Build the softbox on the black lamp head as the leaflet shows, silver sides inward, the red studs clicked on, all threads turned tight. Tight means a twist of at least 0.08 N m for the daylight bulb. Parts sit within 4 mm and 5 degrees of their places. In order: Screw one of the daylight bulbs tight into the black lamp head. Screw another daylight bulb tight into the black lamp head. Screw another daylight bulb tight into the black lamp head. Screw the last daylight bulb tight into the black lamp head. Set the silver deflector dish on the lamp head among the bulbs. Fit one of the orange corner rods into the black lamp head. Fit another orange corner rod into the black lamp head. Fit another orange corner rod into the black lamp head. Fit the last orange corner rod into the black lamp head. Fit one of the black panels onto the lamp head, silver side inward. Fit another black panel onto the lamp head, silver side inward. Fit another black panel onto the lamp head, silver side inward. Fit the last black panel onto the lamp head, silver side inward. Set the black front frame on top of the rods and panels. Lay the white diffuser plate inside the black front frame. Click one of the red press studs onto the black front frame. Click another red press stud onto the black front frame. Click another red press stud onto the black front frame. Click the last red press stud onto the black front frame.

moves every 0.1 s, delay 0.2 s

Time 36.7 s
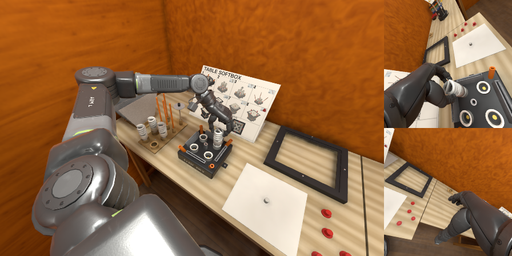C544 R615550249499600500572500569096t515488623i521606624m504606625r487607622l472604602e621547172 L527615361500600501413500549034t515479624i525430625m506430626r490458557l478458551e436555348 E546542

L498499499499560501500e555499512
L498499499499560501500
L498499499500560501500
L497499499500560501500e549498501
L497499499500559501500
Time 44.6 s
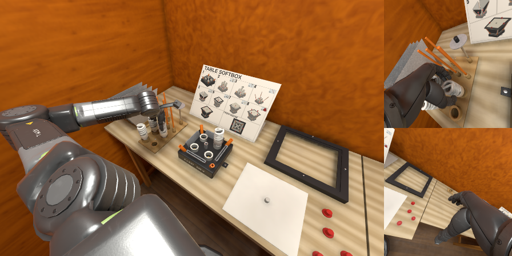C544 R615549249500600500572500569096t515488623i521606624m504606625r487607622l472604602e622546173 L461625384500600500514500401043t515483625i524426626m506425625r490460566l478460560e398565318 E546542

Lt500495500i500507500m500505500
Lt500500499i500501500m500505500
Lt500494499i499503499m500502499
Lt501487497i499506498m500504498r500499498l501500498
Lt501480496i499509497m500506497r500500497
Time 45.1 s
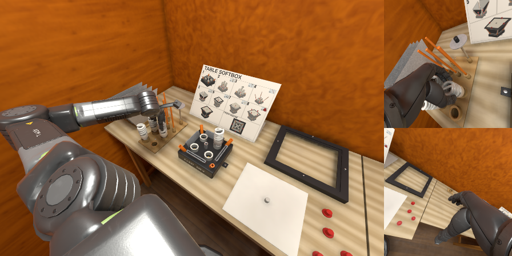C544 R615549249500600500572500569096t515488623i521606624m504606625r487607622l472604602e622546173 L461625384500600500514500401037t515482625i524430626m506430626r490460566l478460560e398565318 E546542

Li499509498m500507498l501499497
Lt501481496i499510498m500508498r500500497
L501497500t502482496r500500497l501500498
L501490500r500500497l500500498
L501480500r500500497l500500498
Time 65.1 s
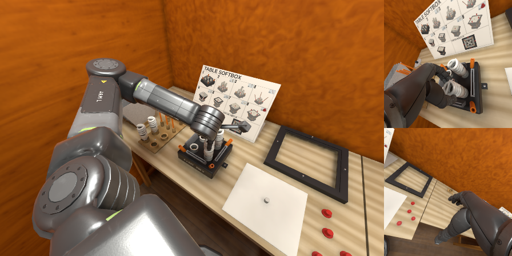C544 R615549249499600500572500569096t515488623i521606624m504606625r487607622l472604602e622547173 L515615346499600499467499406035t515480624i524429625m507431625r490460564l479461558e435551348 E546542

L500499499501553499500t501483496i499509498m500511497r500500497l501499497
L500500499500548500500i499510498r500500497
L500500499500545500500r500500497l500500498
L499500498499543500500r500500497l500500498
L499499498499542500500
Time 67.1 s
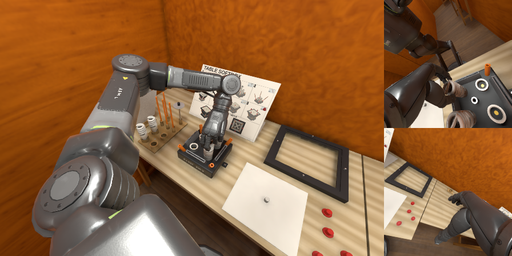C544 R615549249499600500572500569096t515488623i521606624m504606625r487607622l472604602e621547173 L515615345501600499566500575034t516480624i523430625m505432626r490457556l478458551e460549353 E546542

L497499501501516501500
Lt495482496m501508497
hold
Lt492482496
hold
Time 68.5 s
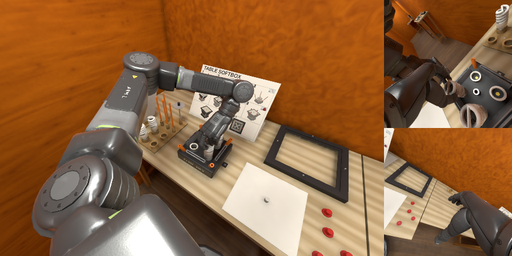C544 R615549249499600500572500569096t515488623i521606624m504606625r487607622l472604602e621547173 L515614345501600499579500561035t519481625i523429625m505432626r490457556l478458551e463548353 E546542

Lt501502500i500497500m500499500
L500499499t500505500i500493500m500492499r500501502l500501501
Lt497504500i500493500m501489499r500503503l500502504
Lt496502500m501491499r500502506l501503504
Lm501497500l501502505
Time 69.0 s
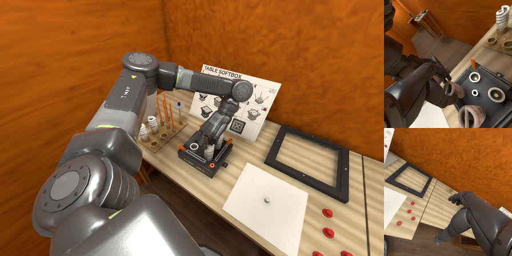C544 R615549249499600500572500569096t515488623i521606624m504606625r487607622l472604602e621547173 L514614346500600500579499561045t520485625i523424626m505426625r490458557l478458551e464548353 E546542

Lr500500503
Lt499500500r500500502
L499493499t499502500i500498500m500499500r500500502l500500502
L499484499r500500502e499492500
L499476500500497500500r500500502l500500502e498487498
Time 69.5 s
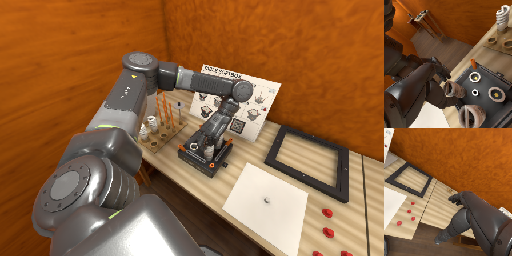C544 R615549249499600500572500569096t515488623i521606624m504606625r487607622l472604602e621547173 L514614346500600500579500561051t516486625i523421625m506420625r490459563l479461557e463548353 E546542

L499473500500491500500r500500502
L497474500500479500500
L494474502500464500500
L487475505500453500500e460497495
L480476508499446500500e447500491
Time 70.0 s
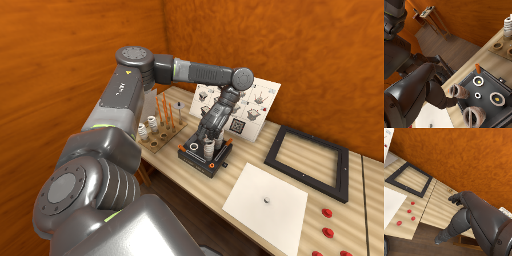C544 R615549249499600500572501569096t515488623i521606624m504606625r487607622l472604602e621547173 L514603346500600501566499575054t515488625i523419625m506419625r490459566l478461559e458544352 E546542

L472481511499444500500e438506486
L464485515500442500500e430513479
L458490517500443500500
L454493519500443500500
L453497520500443500500
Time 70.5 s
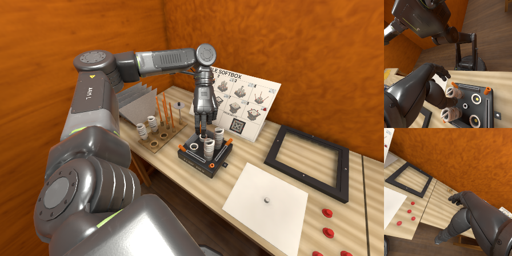C544 R615549249499600500572500569096t515488623i521606624m504606625r487607622l472604602e622547173 L502594351500600500478500597054t515488625i523419625m506419625r490459566l478461559e427548343 E546542

L452500521500443500500
L451504521500443500500
L450507522500442500500e459540448
L450511522500442501500
L451514522500443500500
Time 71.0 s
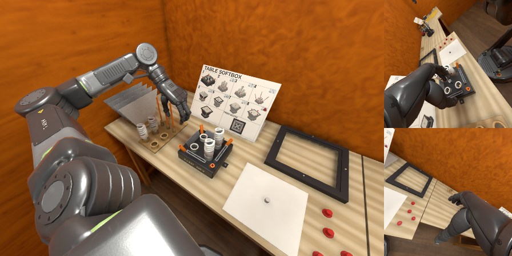C544 R615549249499600500572500569096t515488623i521606624m504606625r487607622l472604602e622547173 L478594362500600500406500535054t515488625i523419625m506419625r490459566l478461559e400566320 E546542

L450517522500443501500e478521452
L450519523500443500500e483516456
L452521522500442500500e487512461
L456522521500442501500e491505471
L463523517500444501500e495503481
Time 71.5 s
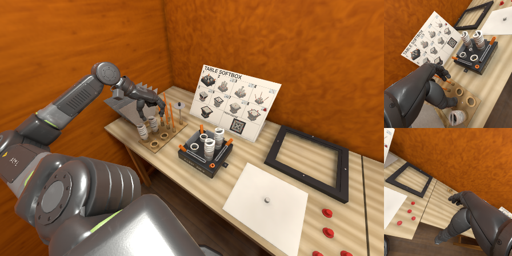C544 R615549249500600500572500569096t515488623i521606624m504606625r487607622l472604602e622547173 L452602374501600500420501440054t515488625i523419625m506419625r490459566l478461559e390576298 E546542

L472523514500447501500e498499493
L482522510500452501500e500501501
L491519506500460501500e503499510
L497519503500473501500e503501509
L500522501
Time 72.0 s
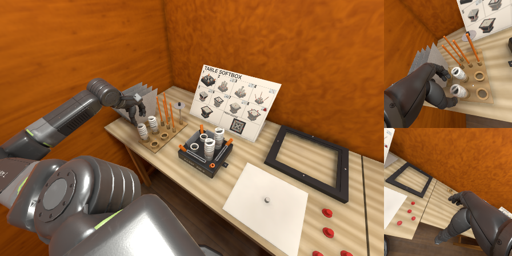C544 R615549249500600500572500569096t515488623i521606624m504606625r487607622l472604602e622547173 L436614380501600500498500400054t515488625i523419625m506419625r490459566l478461559e389577294 E546542

L501524500
L502521500
L502514500500500500500
hold
hold
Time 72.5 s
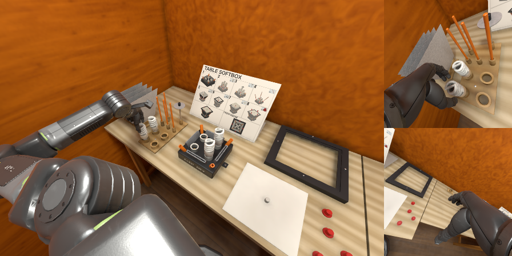C544 R615549249500600500572500569096t515488623i521606624m504606625r487607622l472604602e622547173 L436625381500600500514500401054t515488625i523419625m506419625r490459566l478461559e390578295 E546542

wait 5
L502499500
hold
hold
hold
L503500500t500495500i500505500m500505500
L504500500
L504500500m500505500
Lt500496500i500505500m500505500
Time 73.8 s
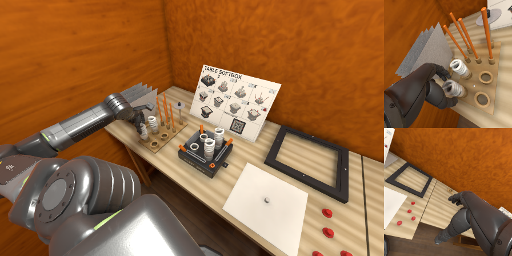C544 R615549249500600500572500569096t515488623i521606624m504606625r487607622l472604602e622547173 L437625381500600500514500401050t515486625i523421626m506421625r490459566l478461559e390578295 E546542

Lt500495500i500505500m500505500
Li500505500m500505500
Lt500495500i500505500m500505500
Lt499499499i500505500m501500500
Lt500498499i500501500m500501500
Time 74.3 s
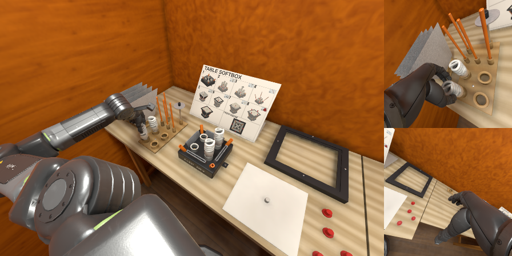C544 R615549249500600500572500569096t515488623i521606624m504606625r487607622l472604602e622547173 L437625381500600500514500401037t516481625i523429626m506428626r490459566l478461559e390578295 E546542

Lt500491498i500503499m500503499r500500499
Lt501484497i500505498m500507498r500500497l501499498
Lt501486498
Li499506499r500500497l501499497
L501497500r500500497
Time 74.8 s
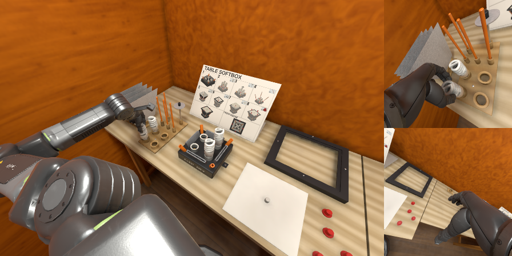C544 R615549249500600500572500569096t515488623i521606624m504606625r487607622l472604602e622547173 L437626381500600500514500401035t515479624i524430625m506428625r490459563l479460557e390578295 E546542

L501490500l500500498
L502480500r500500497l500500498e500500501
L502471500e501500503
L503464500r500500497l500499498e501498505
L508455500500499500500t502486497i499507498m499508497l500499498e503493513
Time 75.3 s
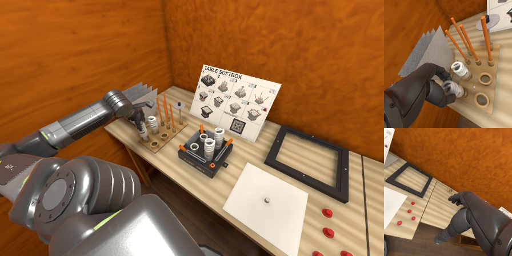C544 R615549249500600500572500569096t515488623i521606624m504606625r487607622l472604602e622547173 L437617381500600500515500401035t515479624i524430625m506428625r490459559l479460554e390577296 E546542

L515448499500498500500t502484496i499508498m499509497r499499498l500499498e505491520
L528447498500497500500t502482496m500510497l500499498e510486532
L541450496500497501500m500509497r500499499e515482541
L552456495499497501500i499508498r500499499
L557463494499497500500
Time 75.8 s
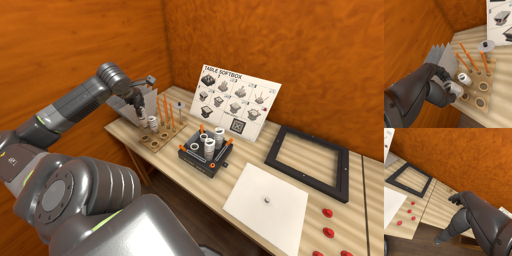C544 R615549249500600500572500569096t515488623i521606624m504606625r487607622l472604602e622547173 L447595380500600500518500402034t516479624i524430625m506429625r490458557l478458551e394572308 E546542

L561472493500496500500
L564479493500496500500
L565488493500496500500
L566497492500496500500
L565508492500496500500
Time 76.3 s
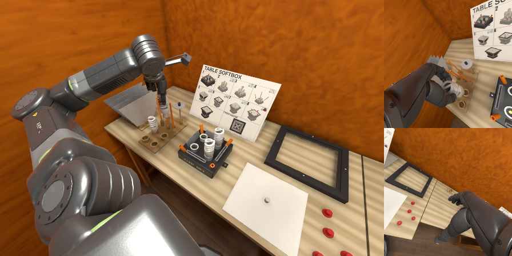C544 R615549249500600500572500569096t515488623i521606624m504606625r487607622l472604602e622547173 L480582376500600500525500403034t516479624i524430625m506429625r490458556l478458551e410557332 E546542

L563516492500497500500
L558527493499497499500e552484526
L550535493500497499500e547490520
L535539495e533497513
Re500500499 L520539497500499500500
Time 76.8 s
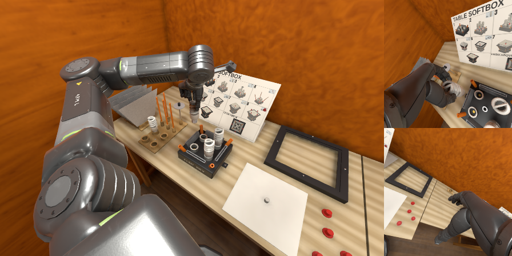C544 R615549249500600500572500569096t515488623i521606624m504606625r487607622l472604602e621547173 L508595373500600500530500405034t516479624i524430625m506429625r490458556l478458551e435547347 E546542

L508530499
L502520499
L499510499
hold
hold
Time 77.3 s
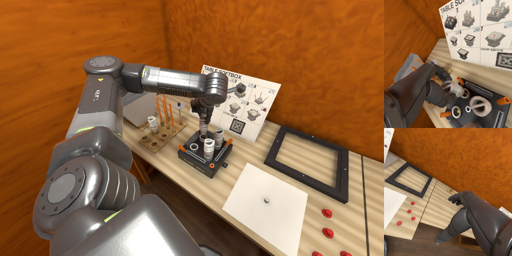C544 R615549249500600500572500569096t515488623i521606624m504606625r487607622l472604602e622546173 L512607373500600500531500405034t516479624i524430625m506429625r490458556l478458551e441549349 E546542

hold
Lt500483496r500499499
hold
hold
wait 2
L498499499
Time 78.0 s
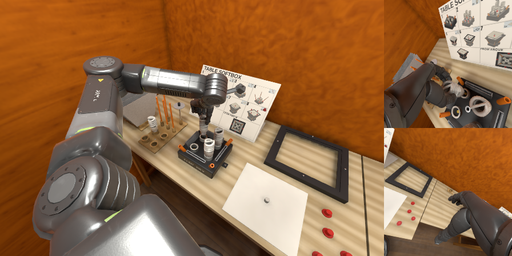C544 R615549249499600500572500569096t515488623i521606624m504606625r487607622l472604602e622546173 L512607373500600500531500405034t516479624i524430625m506429625r490457556l478458551e441549349 E546542

hold
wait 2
L500504499500499499500
L500509499499499499500
L500513499499500499500
L500512500
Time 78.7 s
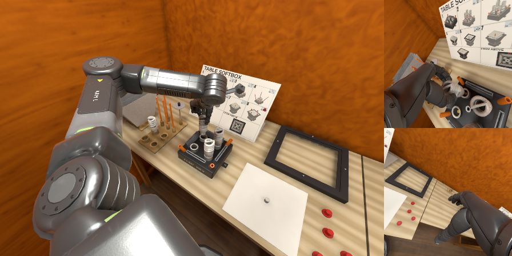C544 R615549249499600500572500569096t515488623i521606624m504606625r487607622l472604602e622546173 L511608373501600500532499405034t516479624i524430625m506429625r490457556l478458551e440549349 E546542

L500511500
L500509499
L500506499
hold
hold
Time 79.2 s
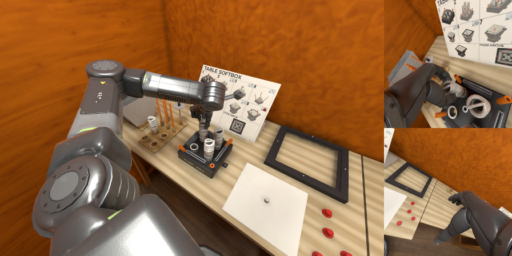C544 R615549249499600500572500569096t515488623i521606624m504606625r487607622l472604602e622546173 L512614372502600499531498405034t517479624i524430625m506429625r490457556l478458551e441551349 E546542

hold
L498501499500515500500
L498501499500532500500
L498501499500548500500
L498501499500556500500
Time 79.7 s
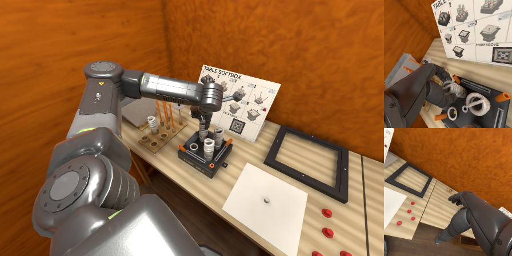C544 R615549249499600500572500569096t515488623i521606624m504606625r487607622l472604602e621547173 L512614373501600499505499400034t517479624i524430625m506429625r490457556l478458551e435552348 E546542

L498501499500556500500
L498501499500552500500t498482496
L498501499500548500500
L498501499500545500500
L498501500500542499500
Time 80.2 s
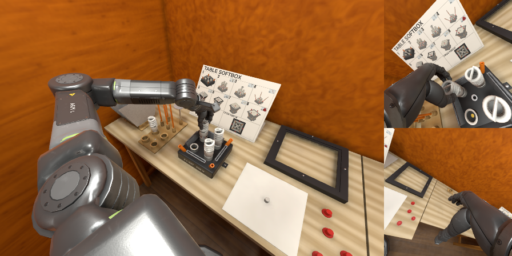C544 R615549249499600500572500569096t515488623i521606624m504606625r487607622l472604602e622547173 L512614372499600498430498428034t516478624i524430625m506429625r490457556l478458551e418556339 E546542

L498501500500542499500
L498501500500542500500
L499501500500542500500
L499501500500544500500e519496513
L498501500500549500500
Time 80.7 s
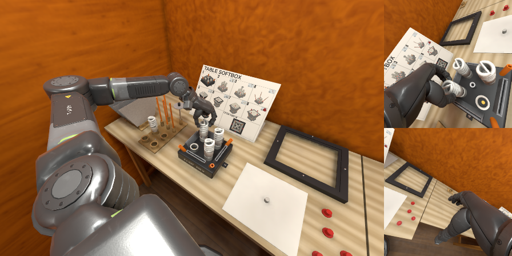C544 R615549249500600500572500569096t515488623i521606624m504606625r487607622l472604602e622547173 L511614372498600499400498499034t515478624i524430625m506428625r490457556l478458551e419556340 E546542

L499501501500553500500
L499501501500558500500e545495522
L499501500500561500500
L499501500500562500500
L499501500500563501500e556498515
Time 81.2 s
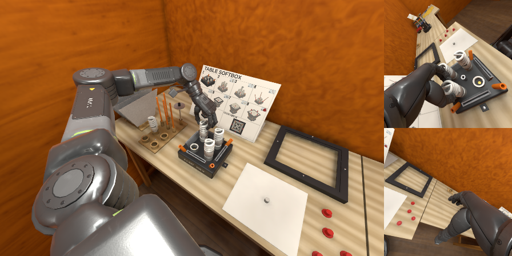C544 R615549249500600500572500569096t515488623i521606624m504606625r487607622l472604602e622546173 L511614372499600501433498574034t515478624i524430625m506428625r490457556l478458551e437554348 E546542

L500501500500563501500
L500501500500563501500t501483496
L500501500500563501500e540496503
L500501499500561501500
L500501499500554501500
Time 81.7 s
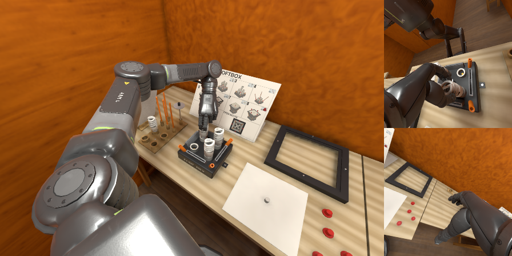C544 R615549249500600500572500569096t515488623i521606624m504606625r487607622l472604602e621546173 L511614372500600502542498591034t515478624i524430625m506429625r490457556l478458551e460553353 E546542

L500501499500543501500e513495500
L499500499500526500500
hold
hold
hold
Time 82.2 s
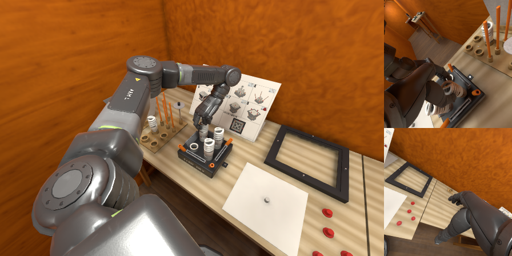C544 R615549249499600500572501569096t515488623i521606624m504606625r487607622l472604602e621546173 L511614372501600502580498560034t516479624i524430625m506429624r490457556l478458551e465550353 E546542

L500501499500501500500t500487498i499505499m500506499
L500501499500503500500t500496500i500502500m500502500
L499501498500504500500t500501500i500499500m500499500
L499501499500504500500t500501500i500499500m500499500
L500501499499503500500t499501500i500498500m500498500
L500500499500501500500t499502500i500497500m500497500
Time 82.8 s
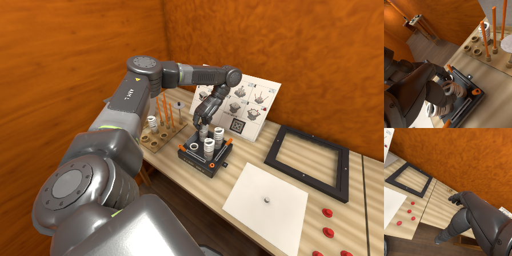C544 R615549249499600500572500569096t515488623i521606624m504606625r487607622l472604602e621546173 L511614372501600502583498556038t516481625i524429625m506428625r490457556l478458551e465550353 E546542

L500499499500487500500t499505499i500494500m500494500r500501502l500501501
L499498499500470500500i500494500r500502504l500502504
L499498499500454500500t499502499l501503504e490503500
L499499499500445500500t499500500r500501506l501501505
L499499499500440500500
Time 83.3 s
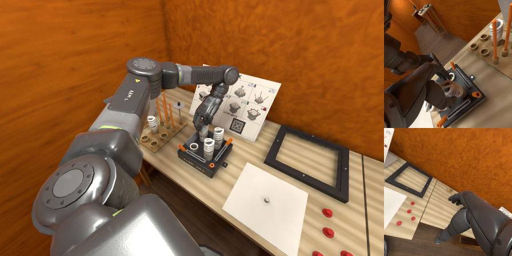C544 R615549249499600500572500569096t515488623i521606624m504606625r487607622l472604602e621546173 L511615372500600502559498581048t515486624i524422625m506422625r490459559l478460554e464552353 E546542

L498499498499439499500i500499500r500501504l500500503e461505497
L499498498500439499500r500500502
L499498499500438499500r500500502l500500502
L500498499500439499500r500500502e446501486
L500498499500439499500
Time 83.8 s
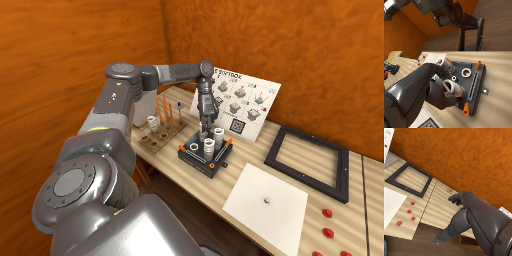C544 R615549249499600500572500569096t515488623i521606624m504606625r487607622l472604602e622546172 L511615372498600501460498592049t515485624i524421625m506422625r490460564l478461558e445554351 E546542

L500498498500440499500
L500498498500441499500
L501498498501447499500
L501498499501454499500
L501498499501458499500
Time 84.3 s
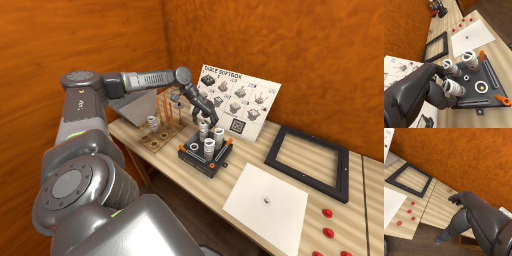C544 R615549249499600500572500569096t515488623i521606624m504606625r487607622l472604602e622546173 L511615372498600499401498515049t515485624i524421625m506422625r490460566l478461559e422555341 E546542

L501499499500458499500
L501499499500458499500
L501499500500459500500
L501499500500458500500
L501499500500456500500e513496510
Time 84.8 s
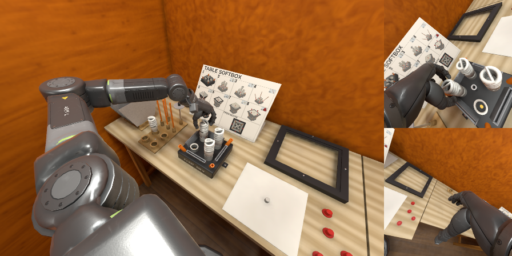C544 R615549249500600500572500569096t515488623i521606624m504606625r487607622l472604602e622546173 L511614372500600499415499447049t515485624i524421625m506422625r490460566l478461559e416557337 E546542

L501498501501452500500
L501498501501448500500e533491521
L500499501501445500500
L500498501501450500500
L500499501500460501500e539491517
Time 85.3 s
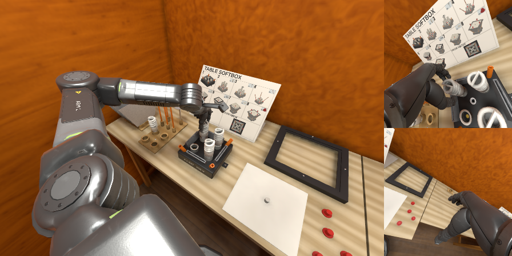C544 R615549249500600500572500569096t515488623i521606624m504606625r487607622l472604602e622546173 L511614372501600500483500402049t515485624i524421625m506422625r490460566l478461559e428554344 E546542

L500499500499477501500
hold
L499499499
hold
hold
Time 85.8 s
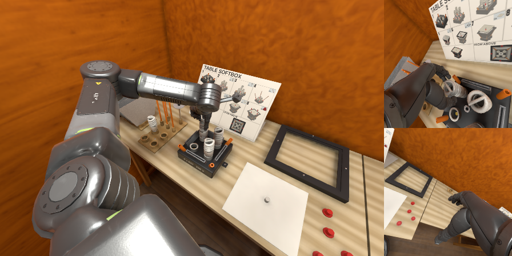C544 R615549249499600500572500569096t515488623i521606624m504606625r487607622l472604602e621546173 L511613372500600500520500402049t515485624i524421625m506422625r490460566l478461559e438551348 E546542

hold
hold
L500500500
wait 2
L500499499
hold
Lt500499500i500501500
L500499499500501500500t500495500i500505500m501504500
L500499499500502500500
L500499500500503500500m500504500
L500499500500503500500t500496500i500504500m500504500
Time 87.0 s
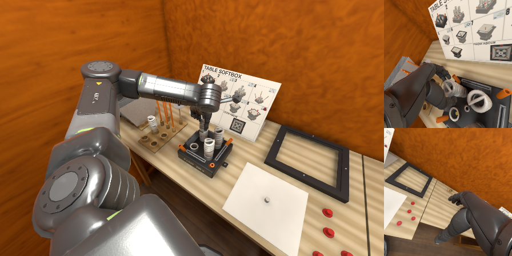C544 R615549249499600500572500569096t515488623i521606624m504606625r487607622l472604602e621546173 L511614372500600500519500402044t515483624i524424625m506424625r490460566l478461559e438551348 E546542

L500499500501503500500i500504500m500504500
L500499499501503500500t500501500i500504500m500504500
L499499499500504500500i500499500m500504500
L499499500500504500500t500495500i500501500m500501500
L500499500500513500500t501488498i499505499m500504499r500500498l500500498
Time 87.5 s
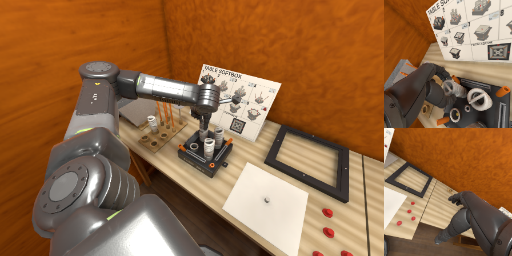C544 R615549249499600500572500569096t515488623i521606624m504606625r487607622l472604602e621546173 L511614372500600500513500401038t515482624i524428625m506429625r490460566l478461559e436551348 E546542

L501500499500526500500t501485497i499507499m500505498r500500497l501500497
L500500499500540500500t501488498i499505499
L500500499500549500500t501487498i500506499m500506498r500500497l501499498
L500499499500552500500r500500497l500500498
L500500499500549499500t501486497i499508499m500507498l500500498
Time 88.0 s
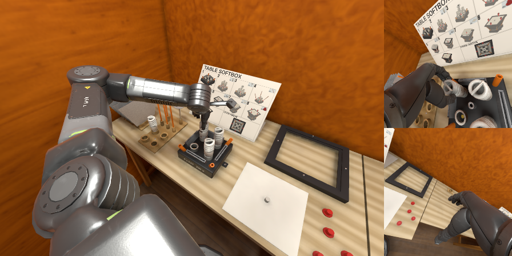C544 R615549249499600500572500569096t515488623i521606624m504606625r487607622l472604602e622546173 L511614372500600500473500404035t515479624i524429625m506429625r490460563l479460556e424554342 E546542

L500500499499545499500t501484496i499509498m500509497r500500497l500500498
L500500499499543500500l500499498
L500500499500542500500r500499497l500499498
L500500499500541500500l500499498
L500500499500542500500e511495509
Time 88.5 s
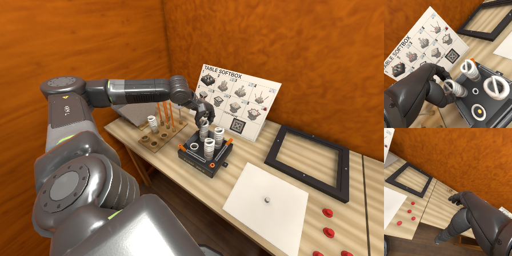C544 R615548249499600500572500569096t515488623i521606624m504606625r487607622l472604602e622546173 L511614372500600500409499460034t515478624i524429625m506429625r491460559l479459553e416556337 E546542

L500499498500543500500r499499499l500499499
L500499498500546500500
L500500498500551500500
L500499498500557500500r500499499l500500499e541494521
L500499498500560500500
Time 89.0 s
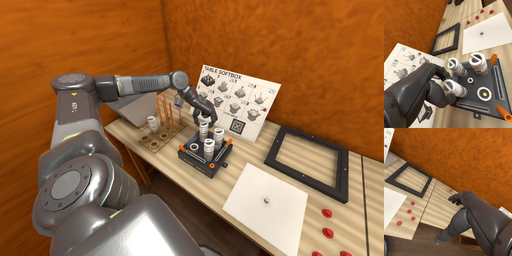C544 R615549249500600500572500569096t515488623i521606624m504606625r487607622l472604602e622547172 L511615372499600500403500525034t515478624i524429625m507429625r490459557l478458551e426555343 E546542

L499499498500559500500
L499499498500559500500e551498514
L499499498500559500500
L499499498500560500500
L498499499500559500500t503483497m499508498r500499499e541497504
